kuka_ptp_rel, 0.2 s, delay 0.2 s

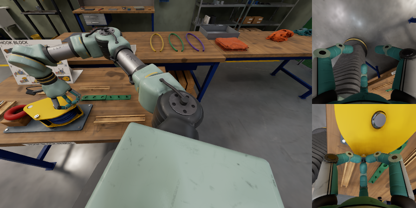R joints 101 41 -103 83 -113 102 -90, 564 -276 936, 0 0 -100, 15 -99 0, 12, tips 0 -15 131, 12 6 132, -11 5 132. L joints 130 68 -115 106 -115 122 -1, 415 410 1054, 0 -1 -100, 100 9 0, 57, tips 0 36 138, 32 -18 138, -32 -18 138. Torso joints 322. Base. Head -73 50. Camera 48 -72 1353, 18 -61 -77, -96 -29 0

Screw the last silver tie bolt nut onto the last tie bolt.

R: PTP_REL {A1 -1.58, A2 0.23, A3 2.71, A4 0.10, A5 -2.00, A6 1.74, A7 23.14}
R: GRIP(0.0)
L: GRIP(56.6)
